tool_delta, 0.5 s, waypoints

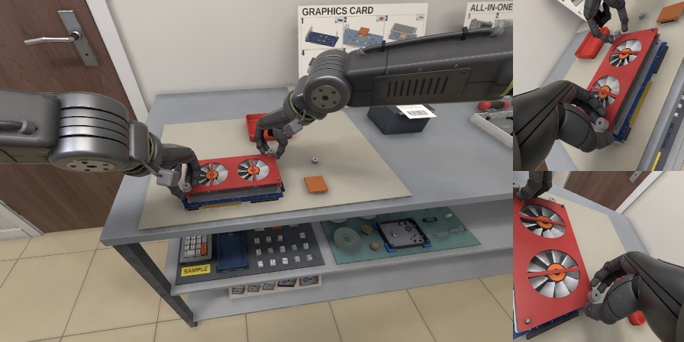R 33 321 385, 2 100 -2, -74 3 67, 22, tips 13 22 104, 20 57 105, 5 56 105, -8 33 56, -18 33 50. L -133 320 279, -1 100 -3, -33 -3 -94, 22, tips 13 -22 105, 20 -57 105, 5 -56 105, -8 -33 55, -18 -33 50. Base. Camera 386, 0 71 71, 100 0 0

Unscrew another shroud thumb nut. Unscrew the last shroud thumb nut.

R500501498498502642497t500502500i500498500m500497500r500500500l500500500 L498498499502498641497t500497500i500503500m500502500r500500500l500500499 B500500500
